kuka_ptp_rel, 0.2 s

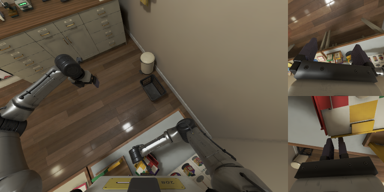R joints 34 5 -120 99 38 -82 -115, 85 19 133, -12 -15 -98, -77 63 0, 16. L joints 52 55 -56 106 70 -97 43, 494 325 442, 0 0 -100, 0 -100 0, 94. Torso joints 672. Base. Camera 215 0 984, 35 0 -94, 0 -100 0

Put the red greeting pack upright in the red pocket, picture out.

R: PTP_REL {A1 0.66, A2 -0.48, A3 0.69, A4 0.97, A5 0.91, A6 -1.21, A7 0.19}
L: PTP_REL {A1 -0.03, A2 0.02, A3 0.00, A4 0.05, A5 0.01, A6 0.01, A7 0.03}
